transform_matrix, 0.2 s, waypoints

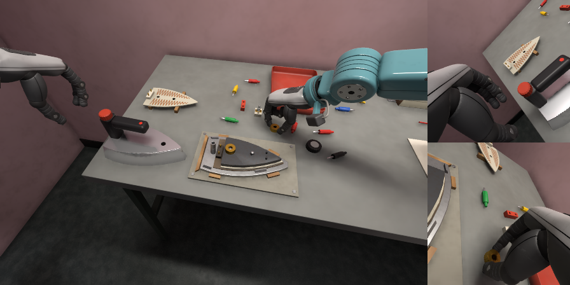R 570 -209 815, 0 0 -100, 84 55 0, 10, tips 15 29 124, 15 63 125, 6 45 63. L 546 244 937, 0 0 -100, -94 35 0, 38, tips 15 -20 125, 24 -73 126, 7 -74 126. Base. Camera 213 -8 1204, 63 -7 -77, -10 -99 0
right matrix: -0.546 0.838 0.001 0.570 0.838 0.546 -0.004 -0.209 -0.004 -0.001 -1.000 0.815; gripper: 0.010; thumb: 0.015 0.029 0.124; index: 0.015 0.063 0.125; middle: 0.006 0.045 0.063
left matrix: -0.352 -0.936 0.002 0.546 -0.936 0.352 0.004 0.244 -0.004 -0.001 -1.000 0.937; gripper: 0.038; thumb: 0.015 -0.020 0.125; index: 0.024 -0.073 0.126; middle: 0.007 -0.074 0.126
base: 0.000 0.000 0.000

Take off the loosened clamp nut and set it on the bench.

right matrix: -0.546 0.838 0.001 0.570 0.838 0.546 -0.004 -0.209 -0.004 -0.002 -1.000 0.815; gripper: 0.012; thumb: 0.015 0.027 0.124; index: 0.015 0.065 0.125; middle: 0.006 0.044 0.063
left matrix: -0.352 -0.936 0.002 0.546 -0.936 0.352 0.004 0.243 -0.004 0.000 -1.000 0.938; middle: 0.008 -0.074 0.126
